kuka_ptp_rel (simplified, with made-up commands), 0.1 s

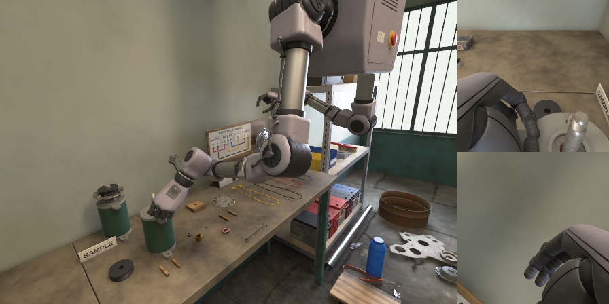R joints -4 11 124 39 -35 -23, 544 -221 428, 71 29 -65, 60 24 76, 36, tips 15 22 124, 23 73 126, 5 73 125, -11 40 66, -27 38 59. L joints -15 19 90 -25 -70 140, 356 512 160, 51 13 -85, 40 -91 11, 0, tips 15 -40 108, 21 -51 109, 5 -44 68, -12 -41 60, -27 -38 54. Torso joints 713. Base. Camera -305 738 556, 74 -61 -29, -65 -76 -6

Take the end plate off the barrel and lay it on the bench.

R: GRIP(36.2)
L: PTP_REL {A1 -0.14, A2 0.19, A3 0.67, A4 0.25, A5 -0.50, A6 -0.19}
L: SET_little({little_x -0.3, little_y -0.1, little_z 1.5})
